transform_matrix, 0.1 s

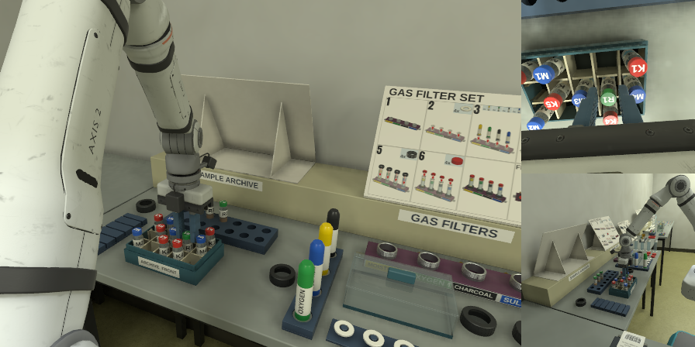R 476 284 76, 0 1 -100, 22 -98 -1, 27. Camera 42 -227 486, 75 54 -37, 60 -80 3
matrix: 0.976 0.217 0.001 0.476 0.217 -0.976 0.005 0.284 0.002 -0.005 -1.000 0.076; gripper: 0.027

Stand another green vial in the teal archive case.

matrix: 0.976 0.217 0.003 0.491 0.217 -0.976 0.007 0.288 0.004 -0.006 -1.000 0.101; gripper: 0.032
